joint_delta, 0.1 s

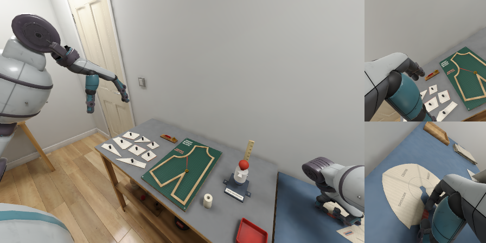R joints 107 30 -109 67 69 -96 143, 834 -323 -1, 0 -1 -100, -19 -98 1, 12, tips 24 34 134, 26 79 135, 8 55 85. L joints 14 72 61 123 86 -106 17, 434 566 470, 0 0 -100, -100 0 0, 119, tips 21 13 152, 30 -129 154, 6 -129 154. Torso joints 463. Base. Camera 199 52 649, 72 50 -48, 57 -82 0

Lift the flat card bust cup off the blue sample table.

R506520521511520507479488t502511496i502489495m501500497 L506513482505526523514487t500491501i500509501m500510500 B500500500
